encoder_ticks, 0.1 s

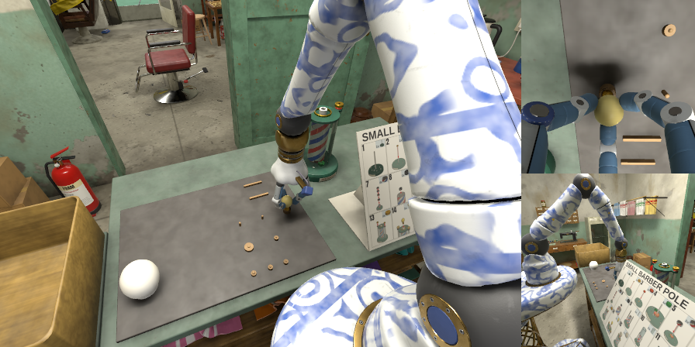R joints 21 41 4 114 -5 26 -59, 459 -132 57, -1 0 -100, 71 71 0, 25, tips 0 -20 146, 19 11 146, -18 10 146. Torso joints 591. Base. Camera 103 212 589, 61 -44 -66, -59 -80 -1
2290,2509,2089,3340,1986,2348,1382,25,0,-20,146,19,11,146,-18,10,146,591,0,0,2048

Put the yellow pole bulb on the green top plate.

2316,2455,2117,3339,1968,2405,1322,11,0,-13,143,8,5,142,-8,5,141,591,0,0,2048
